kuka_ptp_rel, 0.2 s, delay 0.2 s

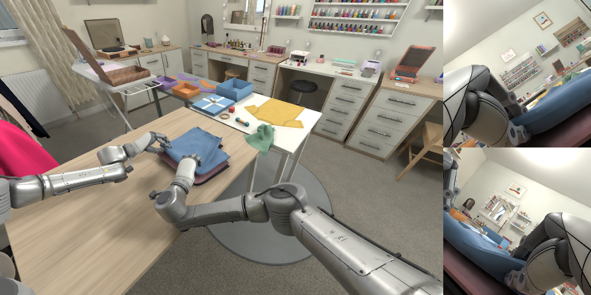R joints 65 -5 -97 72 -17 -99 113, 623 219 823, 75 -5 -66, 66 -4 75, 4, tips 17 40 135, 25 60 136, 6 61 135, -11 54 131. L joints 36 68 -65 83 42 32 30, 720 376 824, 58 -49 -66, -51 42 -75, 4, tips 16 -36 135, 29 -54 136, 7 -58 136, -11 -55 131. Torso joints 645. Base. Camera 140 17 1353, 75 12 -65, 16 -99 0

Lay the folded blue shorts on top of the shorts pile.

R: PTP_REL {A1 -0.28, A2 -0.52, A3 -0.29, A4 -0.51, A5 -0.26, A6 -0.21, A7 0.18}
R: GRIP(0.0)
L: PTP_REL {A1 -0.66, A2 0.06, A3 0.27, A4 0.08, A5 0.17, A6 0.45, A7 -0.41}
L: GRIP(0.0)
